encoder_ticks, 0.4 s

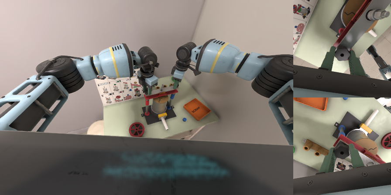R joints 98 24 -99 72 94 -82 -19, 544 -157 267, 0 0 -100, -92 40 0, 32. L joints 92 12 -89 79 -94 89 19, 480 21 269, 0 -1 -100, -74 -68 1, 32. Torso joints 519. Base. Camera 84 4 689, 64 3 -77, 5 -100 0
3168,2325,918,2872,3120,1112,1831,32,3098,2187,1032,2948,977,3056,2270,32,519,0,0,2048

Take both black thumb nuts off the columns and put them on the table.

3168,2327,922,2875,3116,1109,1242,0,3089,2188,1048,2952,964,3064,2864,0,519,0,0,2048
